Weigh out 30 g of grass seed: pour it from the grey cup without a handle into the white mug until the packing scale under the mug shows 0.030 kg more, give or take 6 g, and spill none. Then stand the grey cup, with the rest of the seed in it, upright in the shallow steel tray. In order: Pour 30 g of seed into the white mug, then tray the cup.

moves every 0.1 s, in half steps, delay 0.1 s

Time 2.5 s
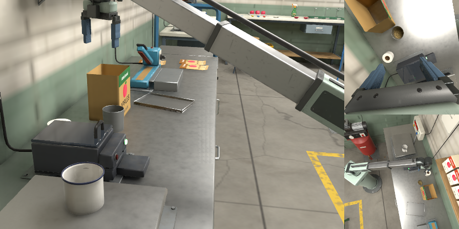C521 R448553529498600506592504461094e470506516

hold
R503504501
R503508501503496501500
R507520502507492502500
R511532502511486502500
R515548505516482503500
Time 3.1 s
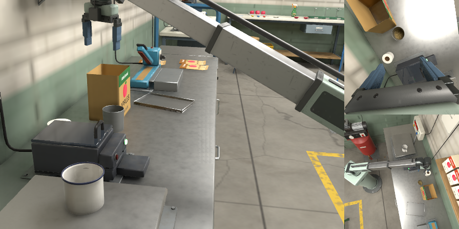C521 R449556529497600509593506464094e471508515

R517560507520478502500
R520568508522476503500
R520570510524472502500
R521572512523472500500
R517572513525472500500
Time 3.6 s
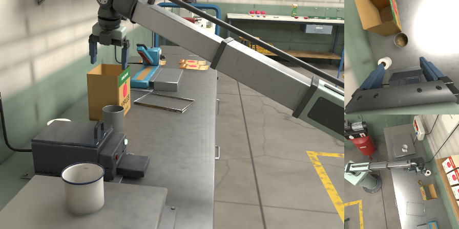C521 R454572531491596526598512487094e479523508

R518572515525474500500
R516572516525474498500
R514570521527476497500
R510570522526476495500
R507568525526476495500
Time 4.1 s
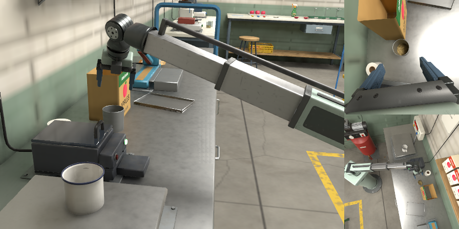C521 R458590535485589544599511512094e488544501

R503566527526476495500
R500558525523480494500
R498548524521484495500
R497536520513490495500
R498522513506494498500
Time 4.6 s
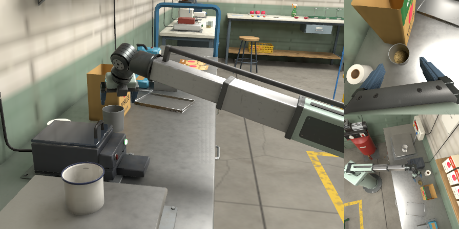C521 R458605542481579558595501531094e492563499

R497512510502498499500
R499508504
hold
hold
hold
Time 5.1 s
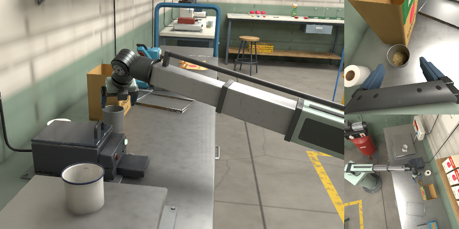C521 R458608543480578559595500532094e492567500

R496508499
R492520503
R485538512500498500500
R483552523
R480564534500498500500
R480564541
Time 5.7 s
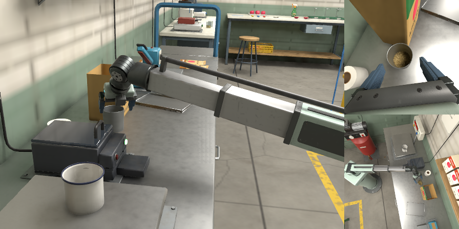C521 R455615546480579559594500533094e489573502

R482556538
R488544532
R493532524
R495524517
R496510508
